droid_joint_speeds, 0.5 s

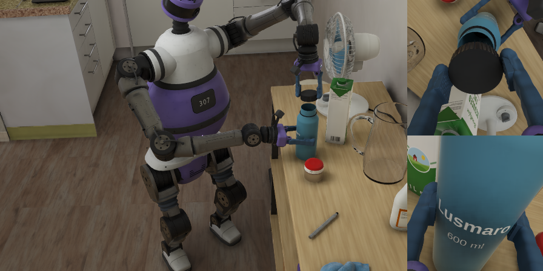R joints 57 9 -70 77 -132 13 7, 603 160 93, 50 86 -13, 86 -50 0, 76. L joints 125 21 -116 69 -59 85 160, 593 162 268, 13 -3 -99, -86 -50 -10, 58. Torso joints 273. Camera 1632 -931 1176, -69 43 -58, 57 82 -7

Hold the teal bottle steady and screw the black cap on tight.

[0.00, 0.00, 0.00, 0.00, 0.01, 0.00, 0.00, 0.33, -0.03, -0.04, 0.00, -0.05, -0.01, -0.02, 0.01, 0.53, 0.000]
